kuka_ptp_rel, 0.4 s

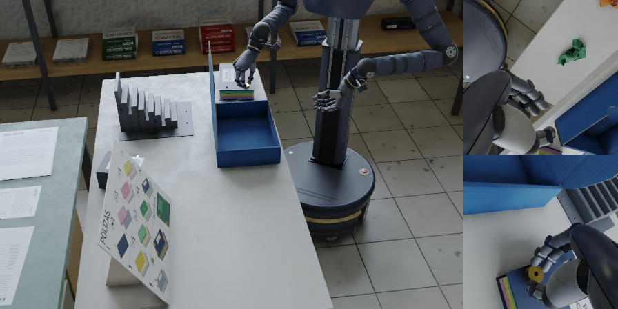R joints -37 6 5 134 -7 -63 26, 300 -286 871, 0 0 -100, 93 -37 0, 18, tips 15 29 124, 24 62 125, 6 62 125, -10 43 56, -22 42 50. L joints 8 42 -47 118 49 -52 157, 389 42 916, 33 -92 -21, 7 -20 98, 24, tips 15 -28 124, 21 -66 125, 4 -66 125, -12 -67 122, -28 -69 109. Torso joints 822. Base. Camera 2092 494 2046, -71 -34 -62, -42 91 -2

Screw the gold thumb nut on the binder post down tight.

R: PTP_REL {A1 -0.17, A2 3.08, A3 -1.03, A4 0.16, A5 0.76, A6 -0.50, A7 1.74}
R: GRIP(18.8)
R: SET_thumb({thumb_x -0.5, thumb_y -12.2, thumb_z 3.1})
R: SET_index({index_x 1.4, index_y 8.5, index_z 2.3})
R: SET_middle({middle_x 0.0, middle_y 8.9, middle_z 3.2})
L: PTP_REL {A1 0.04, A2 0.01, A3 0.04, A4 0.21, A5 -0.06, A6 -0.20, A7 0.18}
L: GRIP(24.0)
SET_torso({t1 -1.2})
